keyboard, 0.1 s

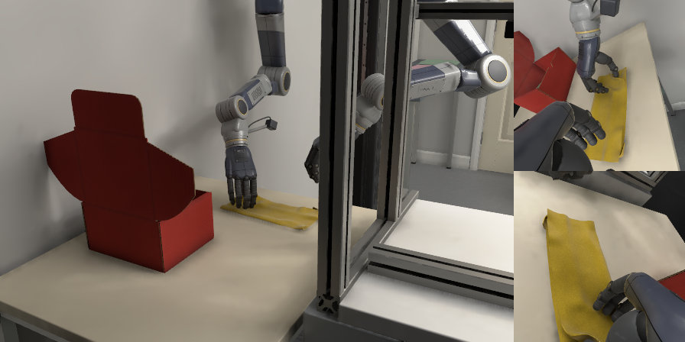R -40 530 1256, -3 99 11, 22 12 -97, 40, tips 15 20 124, 21 74 125, 4 76 125, -13 72 122, -28 74 109. L 163 446 1194, 0 100 0, 100 0 -4, 39, tips 15 -20 124, 21 -74 125, 4 -74 125, -13 -75 122, -28 -76 109. Base. Camera 549, -1 34 94, 100 3 0

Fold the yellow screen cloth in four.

R> d1 s1 x15 thumb 0 2 -1 index 0 -1 -1 ring 0 -1 0 L> x1
